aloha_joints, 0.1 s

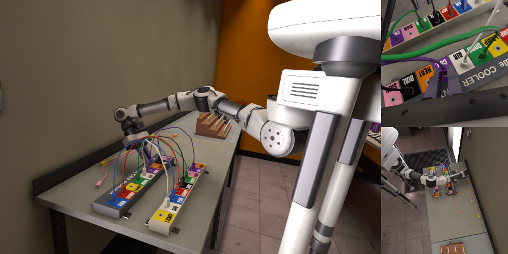R joints 11 100 -115 66 135 -108 -146, 695 165 74, -67 -18 -72, -27 96 1, 12. Torso joints 662. Base. Camera 21 561 449, 71 -65 -27, -66 -75 8
[0.192, 1.739, -2.013, 1.154, 2.355, -1.890, -2.551, 0.11, 0.662, 0.000, 0.000, 0.000]

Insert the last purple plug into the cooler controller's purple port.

[0.192, 1.737, -2.014, 1.153, 2.353, -1.889, -2.551, 0.09, 0.662, 0.000, 0.000, 0.000]
